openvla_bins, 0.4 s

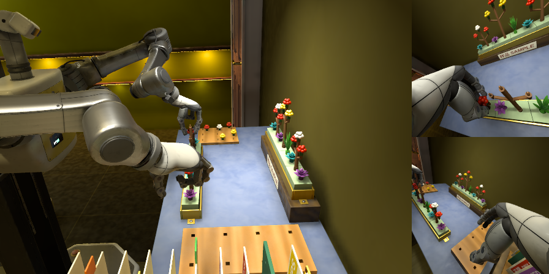R -56 102 633, -2 72 70, 91 -28 31, 69, tips 12 9 134, 26 93 136, 7 93 135, -11 43 71. L -54 -26 1099, 4 90 43, -87 25 -43, 19, tips 14 -25 134, 26 -61 136, 7 -60 135, -11 -45 64. Base. Camera 586, -5 -91 -42

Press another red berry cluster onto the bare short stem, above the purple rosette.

128 128 128 128 128 128 169 128 128 128 128 128 128 128 128 128 128 128 128 130 129 131 128 128 128 11 128 128 128 128 128 128 128 128 128 128 128 128 128 128 128
